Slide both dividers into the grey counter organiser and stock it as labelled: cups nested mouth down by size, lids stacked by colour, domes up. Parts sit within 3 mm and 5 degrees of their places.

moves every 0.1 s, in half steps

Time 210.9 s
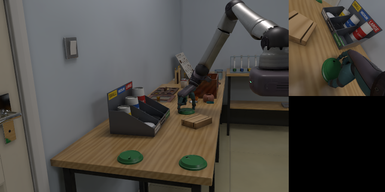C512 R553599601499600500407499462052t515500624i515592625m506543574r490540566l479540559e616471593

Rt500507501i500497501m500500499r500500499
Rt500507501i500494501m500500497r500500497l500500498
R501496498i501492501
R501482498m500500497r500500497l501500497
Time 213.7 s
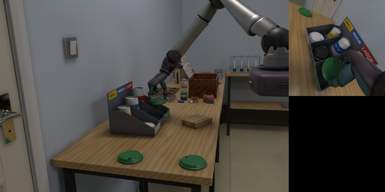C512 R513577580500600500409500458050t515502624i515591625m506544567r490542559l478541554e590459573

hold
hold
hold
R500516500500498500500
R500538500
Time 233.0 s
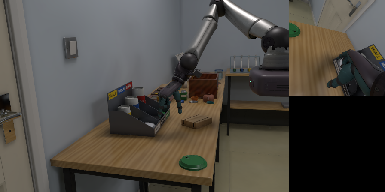C512 R524580519501600500410501456061t515495625i515598625m506544574r490540566l479539560e592469583

R525522358499498502500
R528526357
R529526358
R530528356
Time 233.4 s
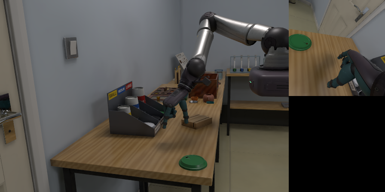C512 R528584496500600500411500455061t515495625i515598625m506544574r490540566l479539560e579487582

R530528356
R529528358e395560400
R529528358e401554387
R529526364499498502500e413548379
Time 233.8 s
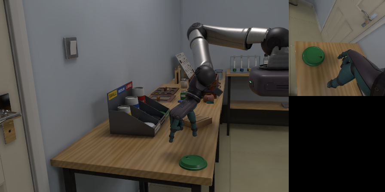C512 R532589473500600500411500455061t515495625i515598625m506544574r490540566l479539560e562499567

R527526374e429552384
R522520400e449540408
R516516428e466532428
R511514461e482522457
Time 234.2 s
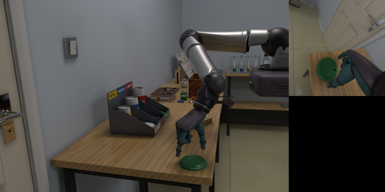C512 R535593454500600500411500454061t515495625i515598625m506544574r490540566l479539560e552506551

R506512481e491516481
R504510495e497512497
hold
hold
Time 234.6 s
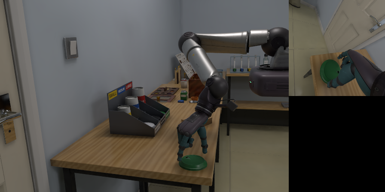C512 R536594452500600500411500454061t515495625i515598625m506544574r490540566l479539560e551508548

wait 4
R501498503
hold
hold
R503512503
R505524504
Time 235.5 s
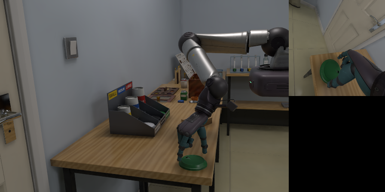C512 R536595452500600500411500454061t515495625i515598625m506544574r490540566l479539560e551508549

R505528504
R504520502500500500500
R504510502
hold
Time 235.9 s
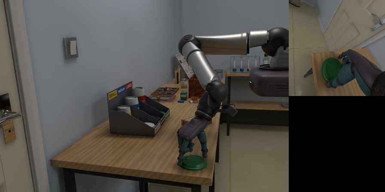C512 R536599453500600500411500454061t515495625i515598625m506544574r490540566l479539560e551511548

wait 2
Rt499505500i500493500
Rt499503500i500498500
R502500501t500505501i500494501m500500498r500501499l500500498
Rt500503500i500495500m500499500r500500501l500499500
Ri500496500m500500501r500500501
Rt500501499i500503499m500500501l500500501
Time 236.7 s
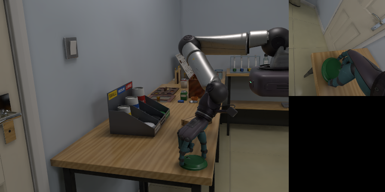C512 R536599453500600500411500454052t515500625i515591625m506543574r490540566l479538560e551511548

Rt500501500i500499500r500500499l500501500
Rt500503501i500495501m500500497r500500497l500501498
R502494501t500505501i500492501l501500497
R503480503m500500497r500500497l501500497
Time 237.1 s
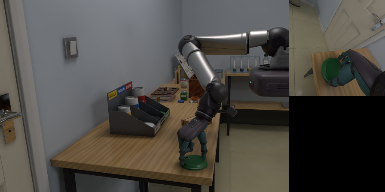C512 R536599453500600500411500454051t515501625i515590626m506544572r490540564l479539557e551511548

R501462507t500506500m500500497r500500497
R498446525m500500497r500500497l500500498
R493438545i501495500m500500497l500500498
R488446578m500500497r499501498l500501498
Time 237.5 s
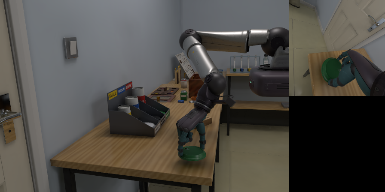C512 R535591457500600500411500454050t515501625i515590626m506544568r491540560l479539555e552505552

R484460602
R481472623
R479478633500502500500e584448607
R477480638e593446602
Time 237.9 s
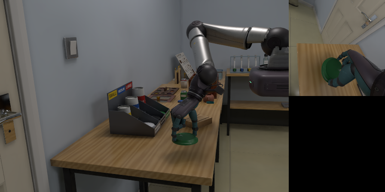C512 R532586476500600500411500455050t515501625i515590626m506544566r490541560l479540554e563496568

R479480639501502498500e600440592
R477480638e600434576
R479478639e602428562
R477478638e596420544
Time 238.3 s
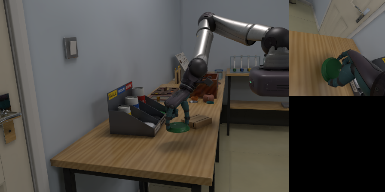C512 R528583499501600500411501455050t515501625i515590626m506544566r490541560l479540554e579486582

R477478638500502500500e589414526
R477480638e575406502
R477480638e558396477
R477480638e533382445
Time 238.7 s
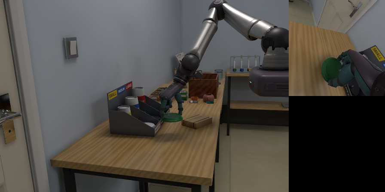C512 R525580521501600500410501455050t515501625i515590626m506544566r490541560l479540554e592471584

R477480638e500372404
R475478637e476382380
R473474637501502503500t501505500r500501499e466412387
R475472637e471448417
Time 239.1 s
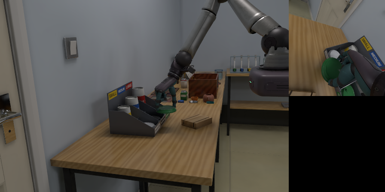C512 R520577544500600500410500456050t515501624i515590626m506544566r490541559l479540554e591452568

R477474638e477478453
R479476639e482498481
R478480635e483512499
R481492623501502498500e484524512
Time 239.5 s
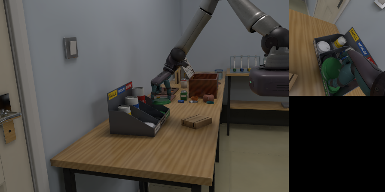C512 R516573566500600500410500456051t515501624i515590626m506544566r490541559l479540554e588450562

R485506605
R490518578
R494522554
R497520531
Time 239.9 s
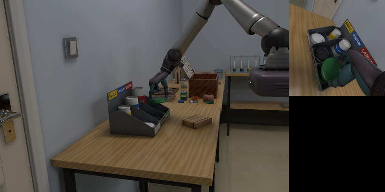C512 R515576579501600500410501457051t515501624i515590626m506544566r490541559l479540554e585455566

R499514517
hold
R501502503
hold
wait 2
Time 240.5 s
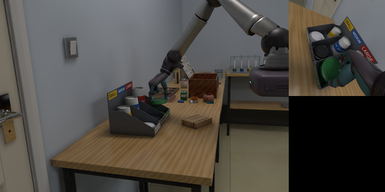C512 R514577581500600500410501457051t515501624i515590626m506544566r490541559l479540554e585457567

hold
hold
R500500496
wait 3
R503498499
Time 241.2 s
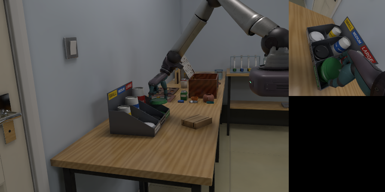C512 R514578580500600500410501457051t515501624i515590626m506544566r490541559l479540554e584457567

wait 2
R498512499
R494528499
R494550499497500501500
R496562500
